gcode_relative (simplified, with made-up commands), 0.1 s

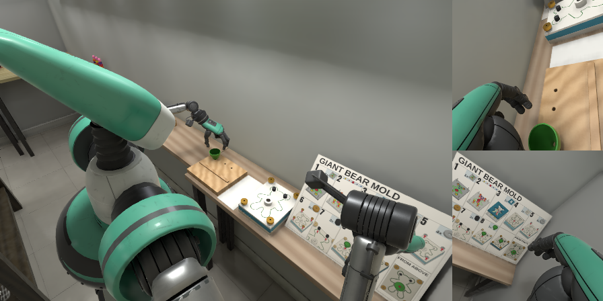R 338 -400 369, 0 0 -100, 100 0 0, 96, tips 15 -12 123, 21 106 124, 4 106 125, -13 107 122, -28 104 102. L 468 375 107, 0 0 -100, -71 70 0, 64, tips 15 -7 124, 23 -86 126, 7 -86 126, -10 -40 66, -22 -39 59. Base. Camera -12 -479 810, 42 68 -60, 83 -55 -3

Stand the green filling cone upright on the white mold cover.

T2 G91 G1 X-0.6 Y2.5 Z-5.4 A0.0 B0.0 C0.0 S63.5
